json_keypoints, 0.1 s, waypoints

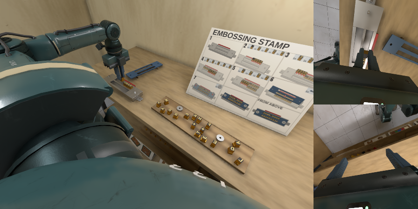R 260 -404 257, 0 0 -100, 0 100 0, 110. L 302 594 65, 0 1 -100, 99 16 0, 13. Base. Head 49 47. Camera 81 61 442, 45 52 -73, 76 -65 0
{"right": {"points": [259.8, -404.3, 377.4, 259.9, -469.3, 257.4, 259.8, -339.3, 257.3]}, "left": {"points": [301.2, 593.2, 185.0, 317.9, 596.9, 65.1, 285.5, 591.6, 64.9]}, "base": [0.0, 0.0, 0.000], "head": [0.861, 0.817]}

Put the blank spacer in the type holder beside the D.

{"right": {"points": [259.8, -404.3, 377.3, 259.8, -469.4, 257.3, 259.8, -339.4, 257.2]}, "left": {"points": [301.6, 590.4, 175.1, 311.5, 593.3, 55.1, 291.8, 590.0, 55.0]}, "base": [0.1, -0.3, 0.000], "head": [0.854, 0.818]}
